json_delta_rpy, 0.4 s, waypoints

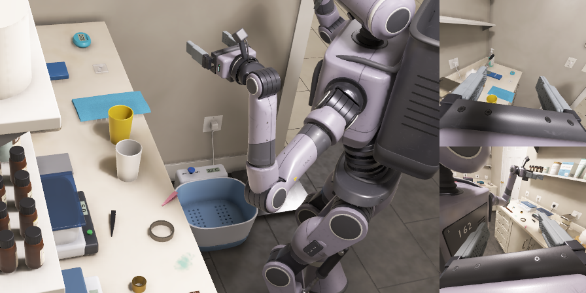R 303 -112 391, -19 98 -7, 92 20 33, 94. L 360 405 461, 88 -47 -7, -47 -88 0, 94. Camera -231 1797 1374, 27 -73 -63, -89 -44 12

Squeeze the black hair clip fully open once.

{"left": {"position": {"x": 5.4, "y": 9.2, "z": -16.0}, "grip": 0.87}}
